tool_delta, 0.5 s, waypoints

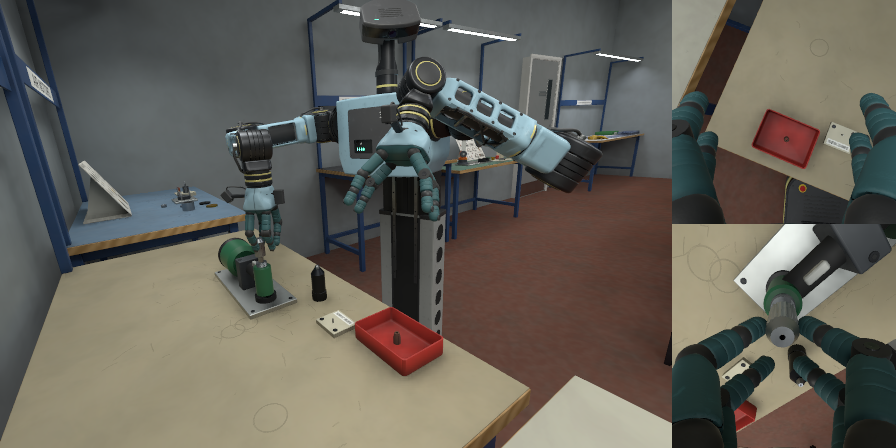R -177 241 723, 0 100 0, 13 0 99, 21, tips 18 -20 131, 19 18 132, -19 16 131, -19 -16 131. L 79 118 505, -32 83 -46, -82 0 57, 112, tips 19 66 131, 19 -66 131, -19 -66 131, -19 66 131. Base. Camera 399, -2 27 96, 100 6 0

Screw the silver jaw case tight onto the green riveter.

R503491500500500561482t500518493i500477489m500479490r500521490 L500500500t500500500i500500500m500500500r500500500 B500500500
